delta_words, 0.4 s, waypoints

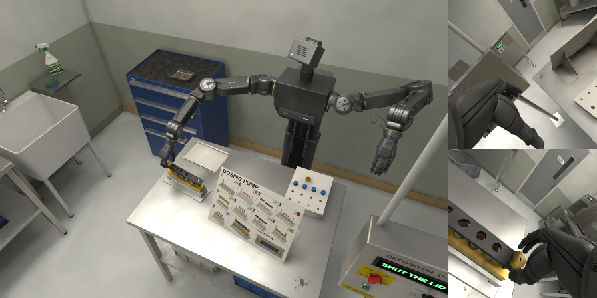R -357 1163 1028, 0 100 0, -61 0 -79, 40, tips 12 13 104, 20 66 106, 5 66 105, -9 34 55, -18 33 50. L 556 894 753, 0 100 0, 50 0 87, 81, tips 13 10 103, 18 -89 104, 3 -90 105, -11 -90 102, -24 -88 86. Base. Camera 2197, -4 72 69, 100 5 0

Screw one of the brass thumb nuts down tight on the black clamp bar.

R down 2 close 7t500506500i500494500m500494500r500500500l500500500 L right 0 B500500500
